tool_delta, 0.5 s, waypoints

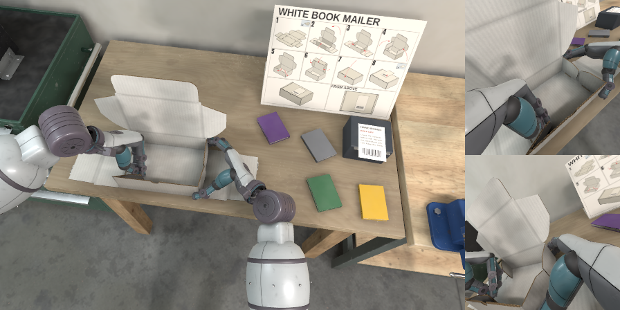R -75 794 373, -89 44 12, 13 0 99, 119, tips 20 -26 144, 32 144 144, 8 143 148. L -247 783 356, 13 92 -36, -37 -29 -88, 0, tips 18 -59 148, 32 -57 153, 4 -63 155. Base. Camera 1698, 2 89 46, 100 -2 0

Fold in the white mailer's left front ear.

R497500502500500501500t498523507i499493502m498480504 L480500471524494507500t498511501i504493502m500500501
